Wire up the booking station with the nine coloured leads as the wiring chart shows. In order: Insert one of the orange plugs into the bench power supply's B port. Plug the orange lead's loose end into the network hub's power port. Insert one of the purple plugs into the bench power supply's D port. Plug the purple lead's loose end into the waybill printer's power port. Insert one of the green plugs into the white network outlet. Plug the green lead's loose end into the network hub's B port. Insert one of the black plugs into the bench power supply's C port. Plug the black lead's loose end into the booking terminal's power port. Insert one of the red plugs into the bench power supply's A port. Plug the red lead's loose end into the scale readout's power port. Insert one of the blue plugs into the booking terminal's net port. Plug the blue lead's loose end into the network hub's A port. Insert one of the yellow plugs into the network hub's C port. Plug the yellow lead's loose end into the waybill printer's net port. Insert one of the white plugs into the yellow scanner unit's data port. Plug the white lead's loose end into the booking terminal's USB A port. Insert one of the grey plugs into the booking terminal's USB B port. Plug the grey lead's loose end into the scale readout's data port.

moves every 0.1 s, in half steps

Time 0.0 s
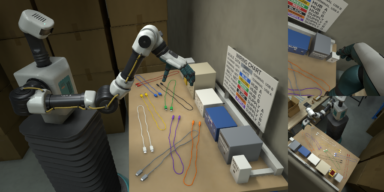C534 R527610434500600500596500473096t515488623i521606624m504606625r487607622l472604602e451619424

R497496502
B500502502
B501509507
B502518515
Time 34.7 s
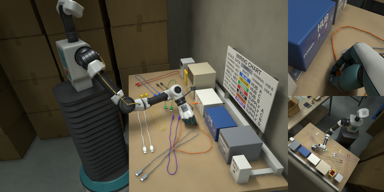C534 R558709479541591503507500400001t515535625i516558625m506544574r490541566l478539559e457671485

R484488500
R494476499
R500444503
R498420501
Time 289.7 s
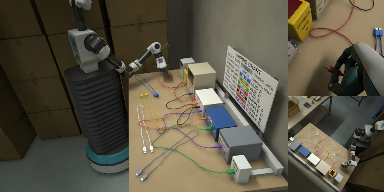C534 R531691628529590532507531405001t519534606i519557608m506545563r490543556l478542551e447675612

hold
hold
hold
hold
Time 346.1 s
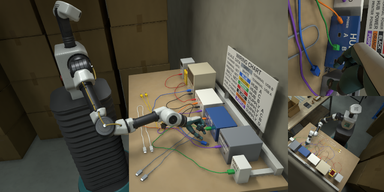C534 R559698440560569460556499583015t515525625i515568625m507543574r490540566l478539559e439661428

R503550498
R503558498
R503544500500498500500
R498532501
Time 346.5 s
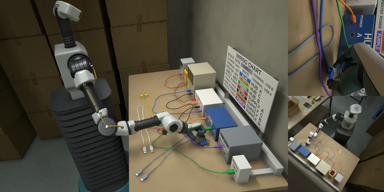C534 R560709439560570460556500583015t515525625i515568625m507543574r490540566l478539559e439666433

R498516501
R498504501
Rt501500500
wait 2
Rt501506500i500495500
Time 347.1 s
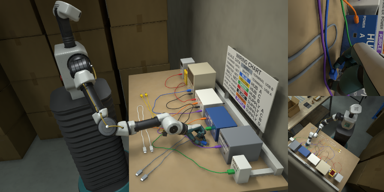C534 R560710439560569460555499583015t514525625i515568625m507543574r490540566l478539559e440667434

hold
Rt501506500i500494500
Rt501506500i501493500
Rt501506500i501493500
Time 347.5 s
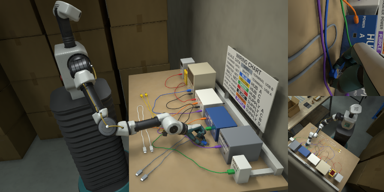C534 R560710439560569461555499583008t514530625i515565626m507543574r490540566l478539559e440667434

Rt501506499i501492499
Rt501502499i501494499
Rt502512496i503485495m500500499r500500499l501500499
Rt503522492i505475490m500500497r500500497l501500497
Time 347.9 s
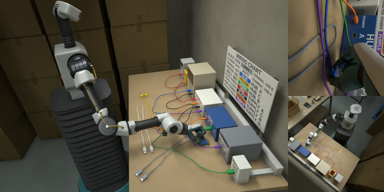C534 R560710439561569461555499583003t515534624i515562626m507543574r490540566l479539559e440667434

Rt503530487i506468484
Ri503469485m500500497r500500497
Rt507528488m500500497r500500497l501501497
Rt511528488m500500497
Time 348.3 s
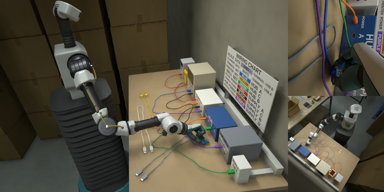C534 R560710439561569461555499583001t509536624i517560626m507543570r490540562l479539556e440667434

Rt512529487i504471486m500500497r500500497
Rm500500497r500501497l500500498
hold
Ri505471487m500500497r500501498l500501498
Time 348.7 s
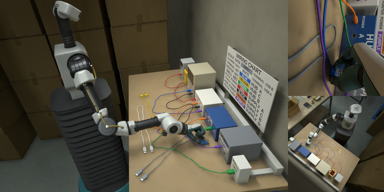C534 R560710439561569461555499583002t514535624i517560626m507543566r490541558l479540553e439667434

hold
R499496498
R497484500t506529487m500501498r499501499l500501499
R498464504498498501500t505526489i505472488
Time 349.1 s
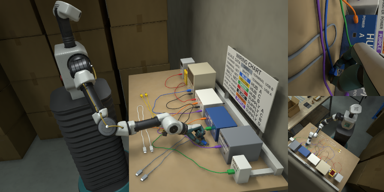C534 R560709439560570461555499583002t516535624i515561626m507544564r490541557l479541552e439666434

R497440512498492501500t503519493i504480492r499501499
R495432529500482500500t501513496i502485495m500501499r500501499l500501499
R493440549500466500500t501515495i502483494
R491454566500452500500r500501499
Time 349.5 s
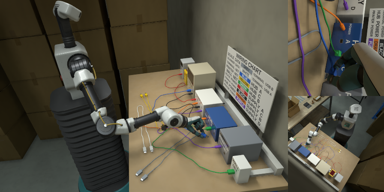C534 R559698444564570468545500589004t517534625i515561626m507545562r490542556l478542551e440660428

R493462572500446500500t501519493i503481493
R493468572500446500500t502522491i504478491l500499500
R495470568500450500500t502524490i504475490
R495472558503456500500t502527489i504472488
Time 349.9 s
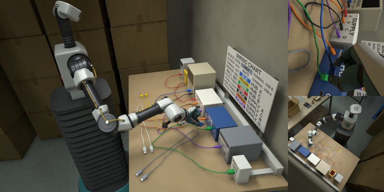C534 R559692459572569492510501599003t516535624i520561626m507545562r490543555l478542550e445656426

R495478545503466500500t503529487i501469484
R495484529501478502500t506528487
R497492515500488500500t507526489i503472487
Rt507518493i502480492
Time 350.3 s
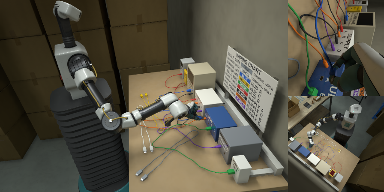C534 R558689466572569505493500600003t514535624i516560626m507545562r490543555l478542550e449655429

Rt505514495i501486495
hold
Rt501515495
hold
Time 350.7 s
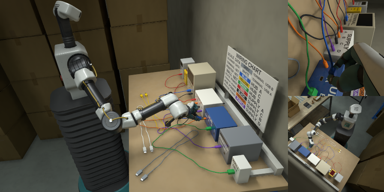C534 R558689466572569506492500600004t518534624i515561626m507545562r490543555l478542550e449655429

R498498501
R504514502498496497500
R510532503495490494500
R517546505494486489500
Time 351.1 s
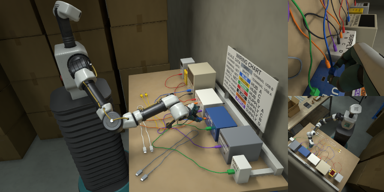C534 R559691466573568506490501600004t518534624i515560626m507545562r490543555l478542550e450657431

R521552504494484489500t499514495
R522540503495488491500
R519522505t500516495i503484494
R511506504t501519494i504481493
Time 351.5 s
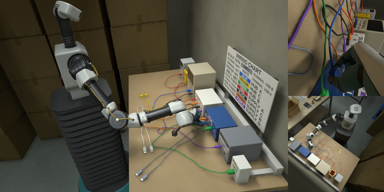C534 R564701466576564511481505598004t516534624i515560626m507545562r490543555l478542550e455660439

R502500503t500515495i502485495
hold
hold
hold
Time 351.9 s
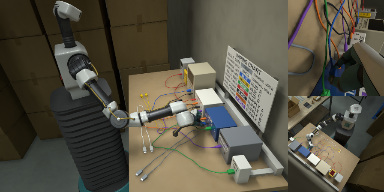C534 R565702467576564511481505598004t515534624i515561626m507545562r490543555l478542550e456661440

R500494500
R503494500500498500500
R504494502
R505496503
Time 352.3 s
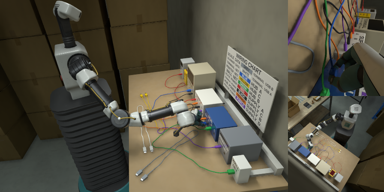C534 R566701467576564512481505598004t515534624i515561626m507545562r490543555l478542550e457660441

R504496502
R504496502
R508494501499500498500t502517494i503482493
R510496503t502515495i503484494
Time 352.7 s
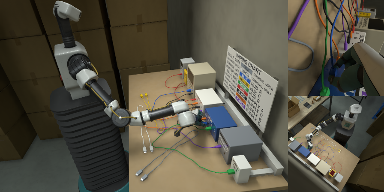C534 R567702467576564512481505598003t516534624i515561626m507545562r490543555l478542550e458660443

Rt501516495
R504496502t500519493i503481493
Rt500522492i503478492
Rt500524491i504475490
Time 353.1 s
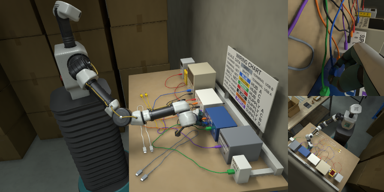C534 R568702467576564512480505598003t516534624i515560626m507545562r490543555l478542550e459660443

Rt501527489i505473488
Rt503534484i507466482m500500501
R502496503500498500500t502535483i505464481
R507496502
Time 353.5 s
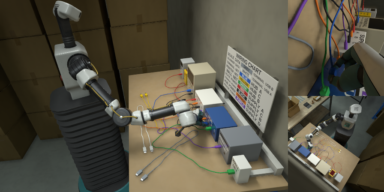C534 R568702467576564512480505598003t516535624i516560626m507545563r490543555l478542550e459660444

R510496503500498500500
R512494503
R514494502
R515496503500500497500
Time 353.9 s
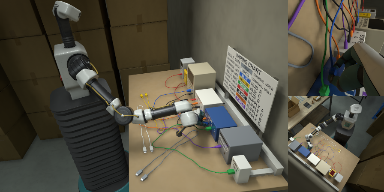C534 R569701467575564513479505598002t517535624i516560626m507545563r490543555l478542550e462659446

R517496502
R518494504
R518496504499500498500
R515496503
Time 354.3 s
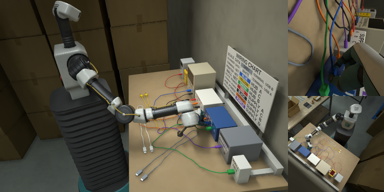C534 R570702467576564514478505597002t518536624i516561626m507545563r490543555l478542550e463658447

R517496502
R517496502t500533483i507463480
Rt502533483i507463480
R511496501
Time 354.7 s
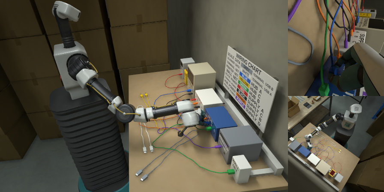C534 R570701467575564514478505597001t518537624i516561626m507545563r490543555l478542550e464657448

R501496502
R494496502
hold
R497496502500502500500
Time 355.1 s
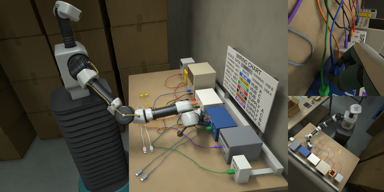C534 R570702467576564513478506597002t518536624i515561626m507545563r490543555l478542550e462658446

Rt502530486i507466483
Rt502533483i507463480
Rt501524490i505473489
Rt500508497i501491497
Rt500499500i500501500
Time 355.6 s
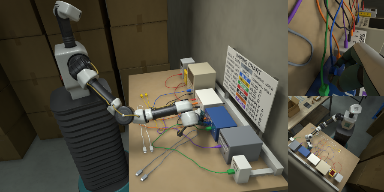C534 R570702467576564513479506598003t518536624i515562626m507545563r490543555l478542550e462659446

Rt500497500i500503500
Rt500495500i500504500
Rt499494500i500504499m500498503r500498504l501499503
Rt498495500i500502499m500499503r500499503l500499503
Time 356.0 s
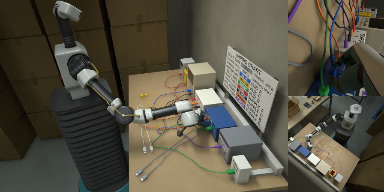C534 R570701467576564513479506598009t517531624i515566626m507545564r490542556l478541551e462659446

Ri500500499m499499507r500498507l501498506
Rt498499500r500499504l500499503
Rm500500503
Rm500500502r500500502l500500502
Ri500499500m500500502r500500502
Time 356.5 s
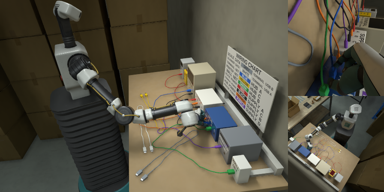C534 R570702467576564513479506598012t515528624i515566625m506543570r490540563l478539557e462659446

Rr500500502
Rm500500502r500500502l501500502
R494486499t500498500i500502500m500500502r500500502
R487466500m500500502
R474452503500506503500
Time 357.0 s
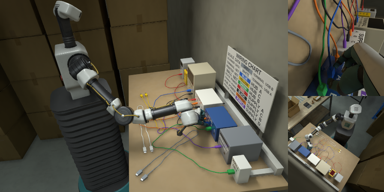C534 R569699467576564513479506598014t515526624i516567625m506543573r490540566l479539559e461658444

R459446510499514511500m500500501
R451456521499524521500
R452472533500534528500
R459488538500542533500
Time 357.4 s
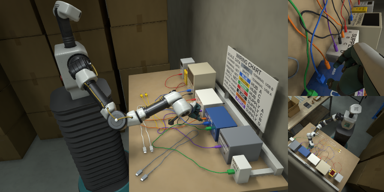C534 R562692469570571503490505599014t515526624i516568625m506543574r490540566l479539559e453660437

R464494539503546536500
R467496539506546536500
R467498536507546535500
R467498536510544535500
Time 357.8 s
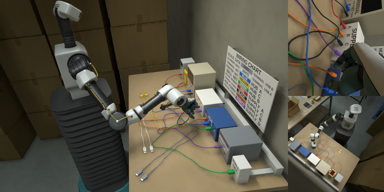C534 R553692476545588485524504597014t515526624i516568625m506543574r490540566l479539559e452666445

R468498533513544533500
R468500533516544533500
R466502532518544532500
R468500530519544531500
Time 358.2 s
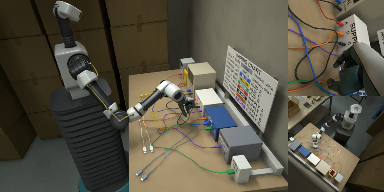C534 R547693482522596485549503587014t515526624i516568625m506543574r490540566l479539559e453670452

R468500530522544528500
R466500532526544526500
R465502530527544524500
R464504529529544523500
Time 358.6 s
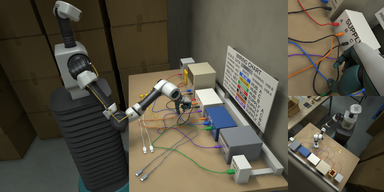C534 R539694489498600500575502566014t515526624i516568625m506543574r490540566l479539559e450672453

R463502527529544520500
R463502527532542518500
R463502527532544515500
R463504527534544514500
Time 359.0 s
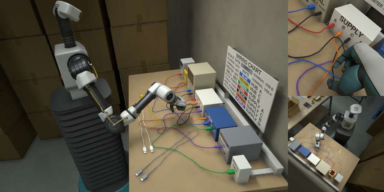C534 R531695496489597524592501540014t515526624i516568625m506543574r490540566l479539559e443675449

R461504528536544510500
R463504527533540507500
R463504524532538505500
R469504522528532503500
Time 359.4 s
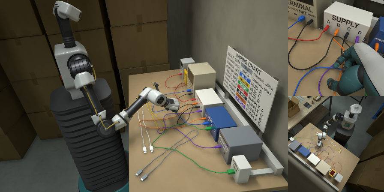C534 R524696502494588548599500512014t515526624i516568625m506543574r490540566l479539559e431678445

R475504517521524501500
R486500511513514500500
R495498507
hold
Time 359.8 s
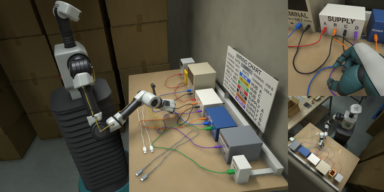C534 R521696504500582558600500500014t515526624i516568625m506543574r490540566l479539559e425679445

R500500503500500500500
hold
hold
B498506504
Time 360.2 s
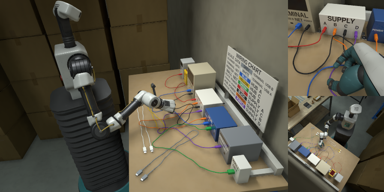C534 R521697504500582558600500500014t515526624i516568625m506543574r490540566l479539559e425680445

B493516512
B488526521
B484536528
B480543533
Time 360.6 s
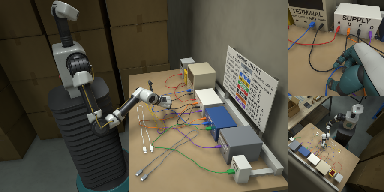C534 R515697519497582558600500506014t515526624i516568625m506543574r490540566l479539559e421680456

B478548536
B477549538
B478549538
B480544535
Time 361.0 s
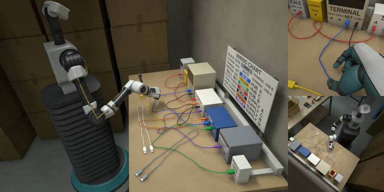C534 R497696548491582557599500517014t515526624i516568625m506543574r490540566l479539559e412680474

B482538530
B486529523
B491520515
hold
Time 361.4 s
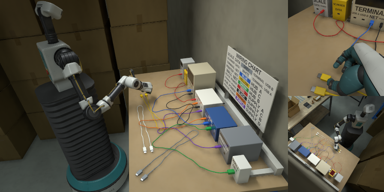C534 R485696566487582556597500523014t515526624i516568625m506543574r490540566l479539559e405679485

hold
hold
hold
hold
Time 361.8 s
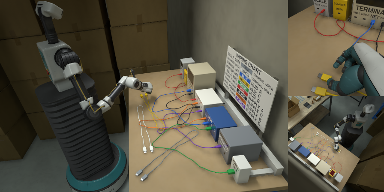C534 R486697565486582556597500524014t515526624i516568625m506543574r490540566l479539559e405679486

hold
hold
hold
hold
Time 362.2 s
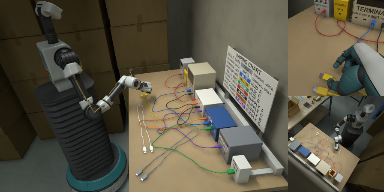C534 R485697566487582556597500524014t515526624i516568625m506543574r490540566l479539559e405680486

R501512507500502500500
R500526516
R499540524500504500500
R500544523499506498500
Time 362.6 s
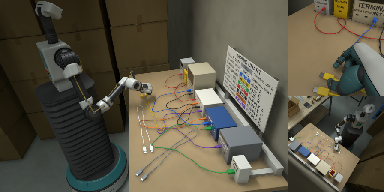C534 R485702568487582556597500522014t515526624i516568625m506543574r490540566l479539559e402683492

R501538517
R502524509
R501514504
R500508500
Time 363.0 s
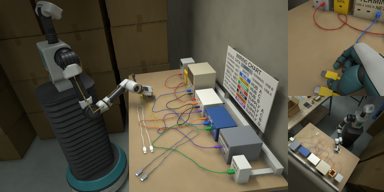C534 R486708570489582556598500520014t515526624i516568625m506543574r490540566l479539559e399686497

R500506500
R501504502
R502504503
R502504503
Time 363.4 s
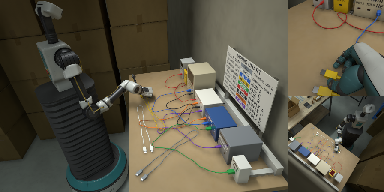C534 R486709570489582556598500520015t515526624i516568625m506543574r490540566l479539559e399686498

R500502503
hold
hold
Rt499504500i499496500
hold
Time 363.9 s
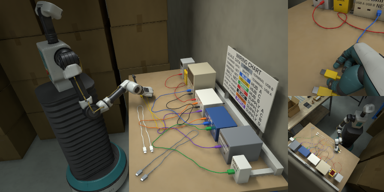C534 R486710570489582556598500520013t516526624i515566625m506543574r490540566l479539559e399686498

Ri500496500
R498502501t499504500i500495500
Ri500495500
Rt499504500i500495500
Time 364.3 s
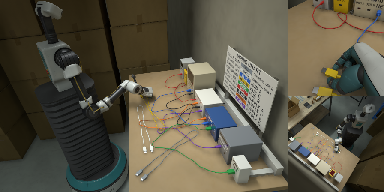C534 R486710570489582556598499520008t516529624i515561626m506543574r490540566l479539559e399686498

Rt499504500i501494500
Rt499505500i501494500
Rt499505498i501495498
Rt500517494i502485493m500500498r500500498l500500498
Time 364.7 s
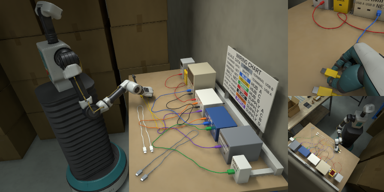C534 R486710570489582556598500520006t516530625i516558626m506543574r490540566l479539559e399686498

Rt502527489i505475488m500500497r500500497
Rt502530488i505474487m500500497l501500497
Rm500500497r500500497
Rm500500497r500500497l501501498
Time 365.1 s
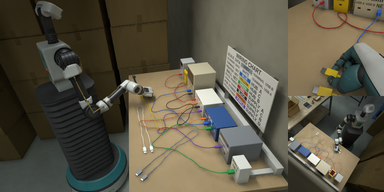C534 R486710570489582556598500520003t517532624i516558625m506543570r490540562l479539556e399686498

Rm500500497l500500498
Rm500500497r500500497l500500498
hold
R498498501m500500497r500501497l500501498
R498486501
R500472500500502500500t502525490i504477489m500500497r500501498l500501498
